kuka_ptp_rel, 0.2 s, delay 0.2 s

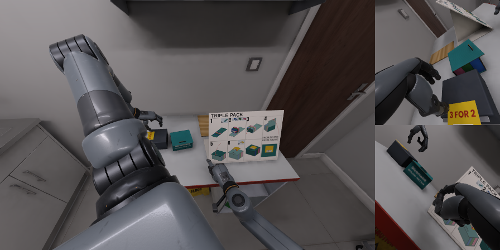R joints 53 17 -99 83 -50 -20 105, 385 256 49, 27 45 -85, 20 83 51, 0, tips 36 77 95, 29 110 120, 6 40 65, -13 37 59. L joints 14 122 -90 83 -133 -50 -129, 237 661 131, 19 3 -98, -97 13 -18, 56, tips 17 -11 123, 27 -83 125, 6 -83 125, -13 -40 67. Torso joints 752. Base. Head 57 43. Camera 96 69 672, 40 61 -68, 84 -55 0

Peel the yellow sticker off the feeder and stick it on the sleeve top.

R: PTP_REL {A1 -0.01, A2 -0.02, A3 0.02, A4 -0.06, A5 -0.01, A6 0.04, A7 0.02}
L: PTP_REL {A1 -2.19, A2 -7.86, A3 -2.27, A4 -13.42, A5 0.37, A6 -13.92, A7 -1.11}
L: GRIP(56.4)
